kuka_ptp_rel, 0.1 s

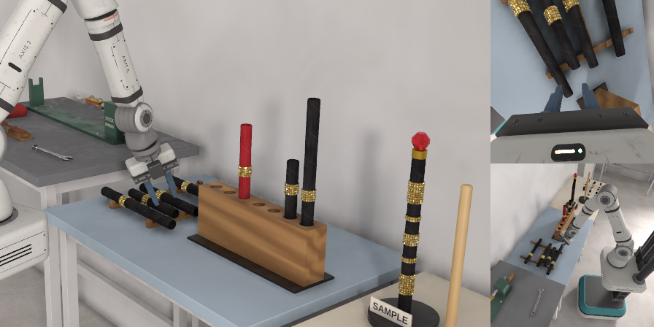R joints 19 28 133 -16 -4 -55, 498 -145 89, 36 -11 -93, 73 -59 35, 37. Torso joints 488. Camera -929 -1235 720, 82 50 -29, 53 -85 3

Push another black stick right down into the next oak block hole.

PTP_REL {A1 -2.21, A2 0.94, A3 -3.04, A4 -0.52, A5 4.94, A6 -0.23}
